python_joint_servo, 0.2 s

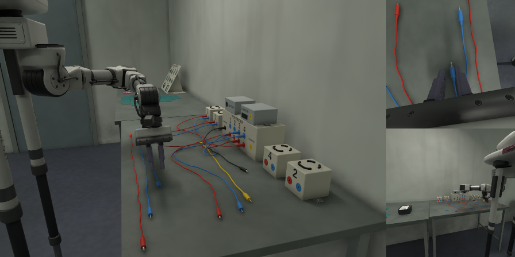R joints -52 87 100 137 -81 -60 1, 555 -190 890, 3 -42 -91, -100 -6 0, 20. Torso joints 671. Base. Camera 471 -944 1239, 25 93 -29, 97 -26 -1
arm.servo_j([-0.902, 1.519, 1.743, 2.395, -1.411, -1.054, 0.011])
arm.gripper.move(0.020)
torso.move(0.671)
base.move(0.000, 0.000, 0.000)

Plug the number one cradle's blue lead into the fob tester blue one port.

arm.servo_j([-0.896, 1.494, 1.788, 2.374, -1.388, -1.039, 0.070])
